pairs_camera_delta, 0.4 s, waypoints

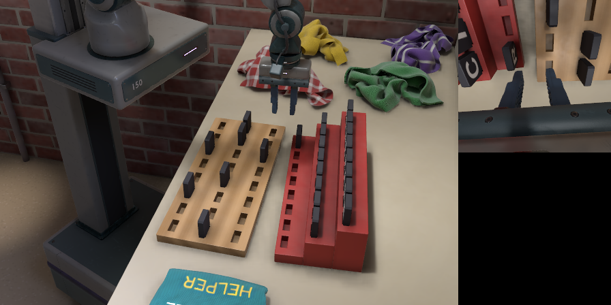R 127 -104 1284, 3 79 61, -98 -11 19, 30. Base. Camera 821, -3 -79 -61

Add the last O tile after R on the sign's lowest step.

position x=-77 y=-17 z=+48 rotation rx=+0.4 ry=+1.6 rz=+1.3 | base forward=+0 left=+0 turn_left=+0.0
